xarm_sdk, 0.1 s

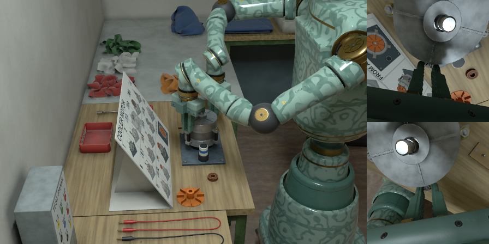R 435 -29 115, 0 1 -100, 70 -72 -1, 14. L 538 76 115, 1 0 -100, -70 72 -1, 14. Base. Camera 634 1357 946, -5 -84 -53, -100 7 -1
right.set_servo_cartesian([434.8, -28.7, 115.0, -179.5, -0.2, 44.2])
right.set_gripper_position(109)
left.set_servo_cartesian([538.5, 75.9, 115.5, -179.4, 0.5, -135.8])
left.set_gripper_position(109)
base.move(0.0, 0.0, 0.0)

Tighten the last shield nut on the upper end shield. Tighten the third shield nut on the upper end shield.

right.set_servo_cartesian([437.2, -30.8, 114.4, -179.4, -0.2, 71.2])
left.set_servo_cartesian([536.1, 77.1, 114.9, -179.1, 0.1, -108.8])
base.move(-0.1, -0.2, 0.0)
